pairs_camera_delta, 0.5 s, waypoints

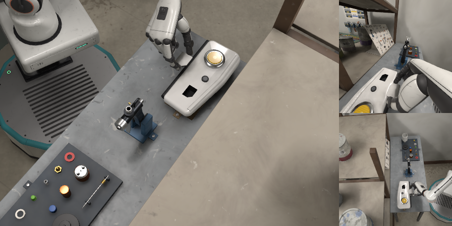R 42 -176 1314, 35 66 67, -56 72 -41, 30, tips 22 29 177, 22 98 178, 9 63 92, -15 59 82, -31 59 74. Camera 1198, 5 -45 -89

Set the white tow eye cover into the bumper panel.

position x=+24 y=+87 z=-31 rotation rx=-0.7 ry=+0.1 rz=+0.0 grip=-15 thumb thumb_x=+1 thumb_y=+8 thumb_z=-1 index index_x=+1 index_y=-7 index_z=-1 middle middle_x=+0 middle_y=+0 middle_z=+0 ring ring_x=+0 ring_y=+0 ring_z=+0 little little_x=+1 little_y=+0 little_z=+0
